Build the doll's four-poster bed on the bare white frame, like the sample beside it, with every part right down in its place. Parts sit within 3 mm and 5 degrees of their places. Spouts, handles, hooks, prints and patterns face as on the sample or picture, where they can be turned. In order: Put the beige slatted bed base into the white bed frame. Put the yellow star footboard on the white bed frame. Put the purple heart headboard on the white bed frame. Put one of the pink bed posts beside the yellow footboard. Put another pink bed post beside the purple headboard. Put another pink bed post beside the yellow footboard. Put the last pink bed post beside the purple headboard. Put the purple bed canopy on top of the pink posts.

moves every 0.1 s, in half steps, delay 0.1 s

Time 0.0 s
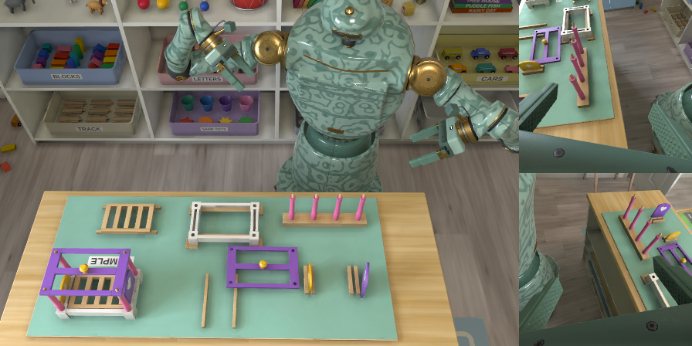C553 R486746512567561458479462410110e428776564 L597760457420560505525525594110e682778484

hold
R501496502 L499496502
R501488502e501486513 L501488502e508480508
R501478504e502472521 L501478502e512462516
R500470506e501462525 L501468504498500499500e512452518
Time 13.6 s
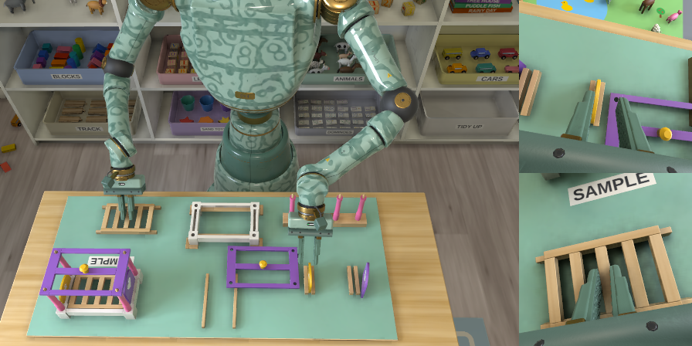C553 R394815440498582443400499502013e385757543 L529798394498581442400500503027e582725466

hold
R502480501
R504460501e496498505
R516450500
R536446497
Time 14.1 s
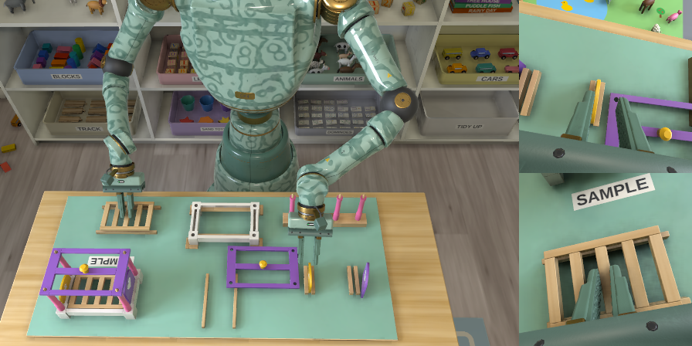C553 R395810440498582443400500502013e385757543 L529798394498581442400500503027e582725466

R562450494
R585458494e544524483
R597466493e560530479
R602476492e566530477
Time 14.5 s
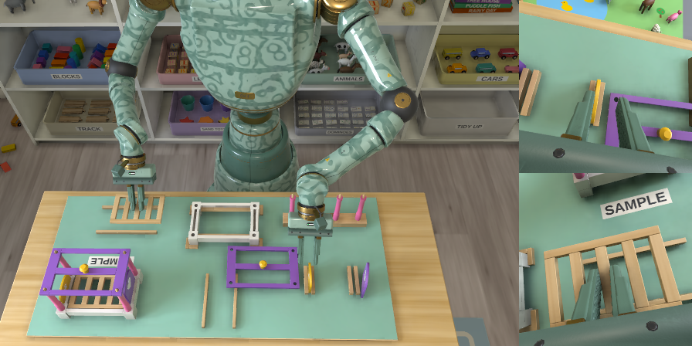C553 R407800439498582443400500502013e390760541 L529798394498581442400500503027e582725466

R602482492
R603486493
R603490493498500499500
R603494493e579514478
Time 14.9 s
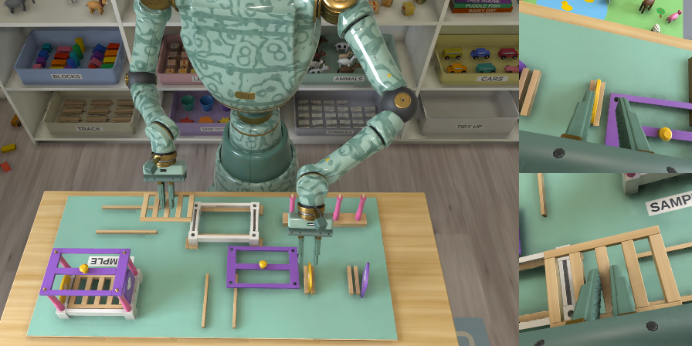C553 R433797437498582443400499502013e408766533 L529798394498581442400500503027e582725466

R603498493
R602504492
R597512493
R588518495501500498500
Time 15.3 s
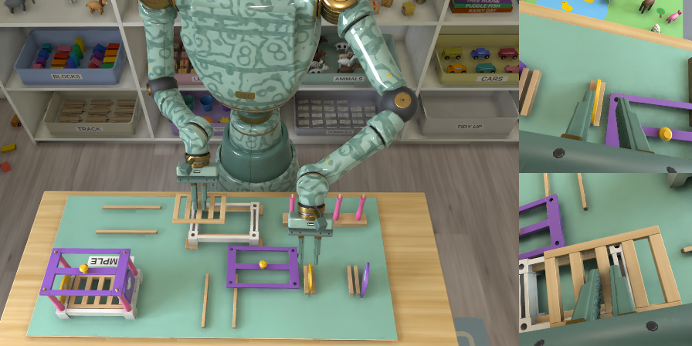C553 R453797435498582443400499503013e421767529 L529798394498581442400500503027e582725466

R565524497
R540526498
R516516500
R504504501
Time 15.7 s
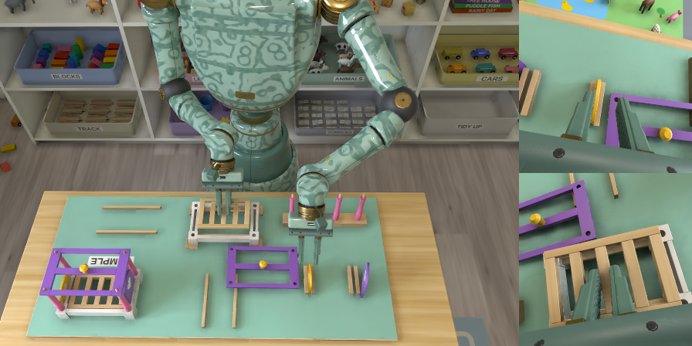C553 R468803434498582443400500503013e430767526 L529798394498581442400500503027e582725466

hold
hold
R491516502498500499500
R487532503499498498500
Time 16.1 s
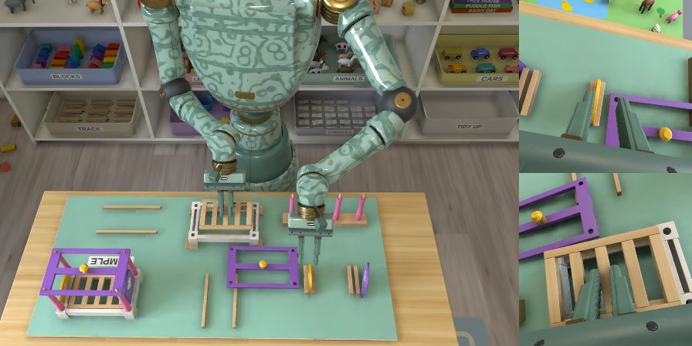C553 R468803434499582443400500502013e430767526 L529798394498581442400500503027e582725466

R491530502499498498500
R498520501
R499516502
R500512500
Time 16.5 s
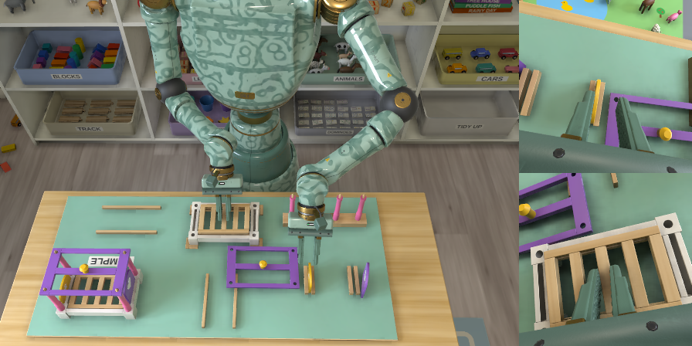C553 R467810434500581442400501502013e427767526 L529798394498581442400500503027e582725466

R500510500
R500508500
hold
hold
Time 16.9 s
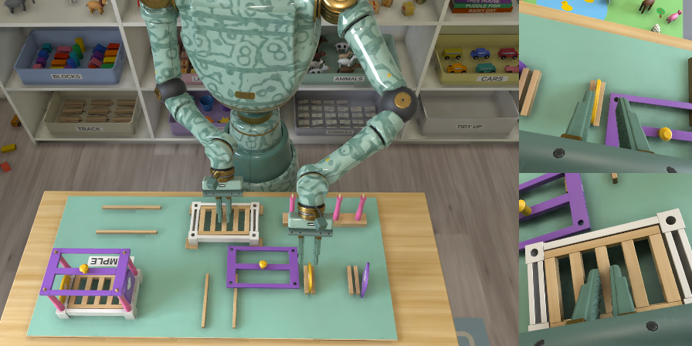C553 R467812434499582442400501502013e426767526 L529798394498581442400500503027e582725466

R499500502501500498510
hold
R500500500
hold
R500496500 L502502501
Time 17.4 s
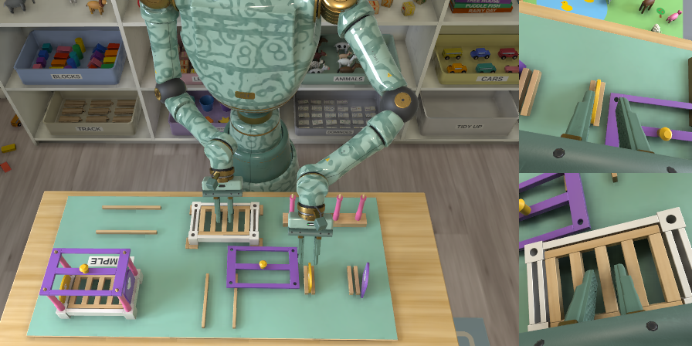C553 R466812434500582442400501502023e426767526 L529798394498581442400500503027e582725466

R499478502 L508518500500496500500
R496458501e508502508 L513536497500494500500
R479444501 L510542494500496500500
R457438499 L505544489
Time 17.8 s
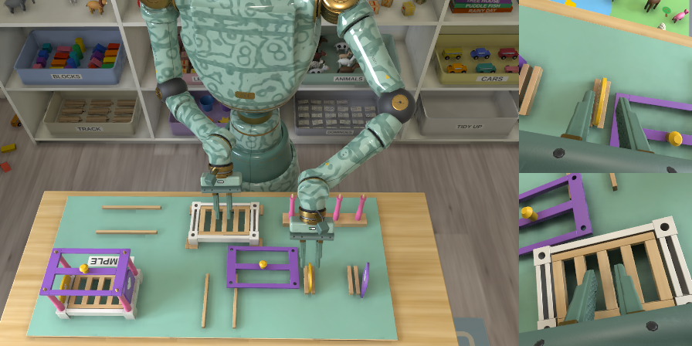C553 R466806435500582442400502502023e427767527 L531803394500581442400501500027e581727467

R430444498 L499540489
R410454496499500502500 L499532489
R399462497 L500526492
R399470497e442494509 L499520496498500499473
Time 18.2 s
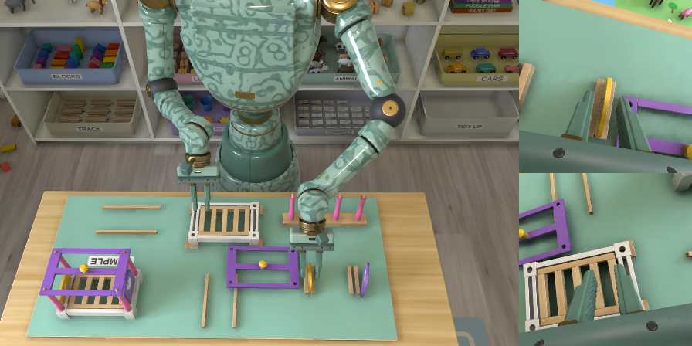C553 R449794434500581442400501502023e419767528 L531812391501581442400501500027e576731467

R395476496e441490511 L501512498
R395482496e435486509
R395484498e431482510
R397486497e435478511
